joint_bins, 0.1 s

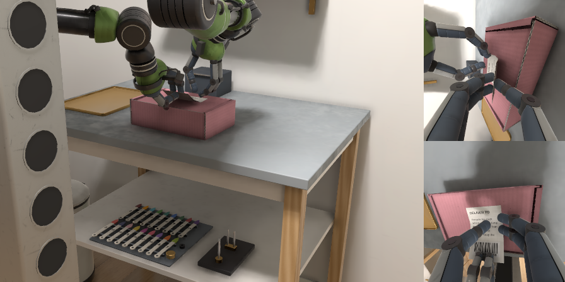R joints -8 4 85 52 -81 94, 488 -48 862, 2 21 -98, -3 -98 -21, 12, tips 0 -15 145, 12 14 146, -12 13 146. L joints -55 -12 96 -17 -73 58, 412 -20 865, 87 1 -50, -50 0 -87, 0, tips 0 7 145, 12 -7 147, -12 -7 146. Torso joints 742. Base. Camera -609 -677 1170, 83 45 -34, 48 -88 2

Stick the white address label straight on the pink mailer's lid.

139 127 124 142 120 117 23 128 128 128 128 128 128 128 128 128 128 128 128 128 128 128 0 128 128 128 128 128 128 128 128 128 128 128 128 128
